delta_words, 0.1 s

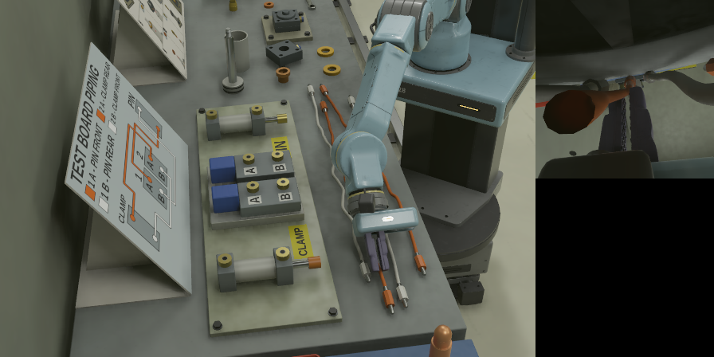R 141 883 854, 10 56 -82, 99 1 13, 5. Base. Camera 909, -3 63 78, 100 5 0

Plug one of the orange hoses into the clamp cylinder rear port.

R left 7 up 29 away 7 tipaway 0 close 5 B500500500
